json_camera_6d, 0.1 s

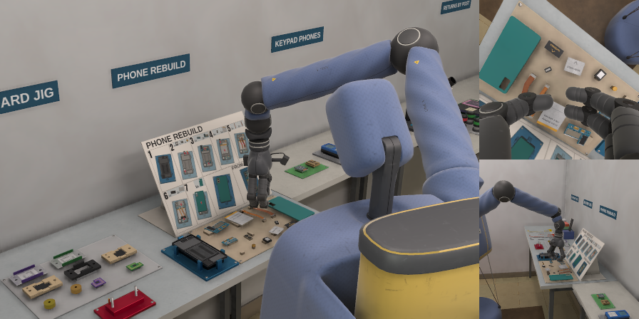R 69 131 1849, 6 92 38, -25 38 -89, 17, tips 0 -20 158, 15 19 160, -15 19 160. Base. Camera 935, 1 -92 -40
{"arm": {"position": [0.069, 0.131, 1.849], "rotation": [0.966, 0.039, -0.255, -0.251, 0.384, -0.889], "gripper": 0.017, "thumb": [0.000, -0.020, 0.158], "index": [0.015, 0.019, 0.160], "middle": [-0.015, 0.019, 0.160]}, "base": [0.000, 0.000, 0.000]}

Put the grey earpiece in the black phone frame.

{"arm": {"position": [0.072, 0.132, 1.849], "rotation": [0.993, -0.021, -0.114, -0.096, 0.395, -0.914], "gripper": 0.017, "thumb": [0.000, -0.021, 0.158], "index": [0.015, 0.019, 0.160], "middle": [-0.015, 0.019, 0.160]}, "base": [0.000, 0.000, 0.000]}
